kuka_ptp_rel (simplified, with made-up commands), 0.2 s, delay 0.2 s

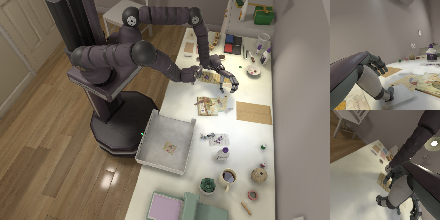R joints -15 65 13 107 -96 -17 9, 476 239 96, 11 24 -97, -28 94 20, 22, tips 15 15 140, 15 69 141, 7 35 80, -9 32 70, -22 32 62. L joints 33 73 -8 83 -71 -71 38, 690 318 31, 46 -65 -60, -78 3 -63, 49, tips 15 -11 137, 21 -75 141, 4 -75 141, -12 -75 136, -28 -77 121. Torso joints 539. Camera 786 -651 1131, -28 48 -83, 86 52 0

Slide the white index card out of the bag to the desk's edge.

R: PTP_REL {A1 1.58, A2 2.98, A3 1.80, A4 3.28, A5 6.62, A6 -7.05, A7 -8.29}
R: GRIP(17.4)
R: SET_thumb({thumb_x -0.1, thumb_y 1.6, thumb_z 0.0})
R: SET_index({index_x -0.1, index_y -1.0, index_z -0.4})
L: PTP_REL {A1 0.55, A2 -1.95, A3 -0.56, A4 6.37, A5 -0.39, A6 -1.98, A7 -4.16}
L: GRIP(56.9)
L: SET_thumb({thumb_x 0.0, thumb_y 2.1, thumb_z -0.1})
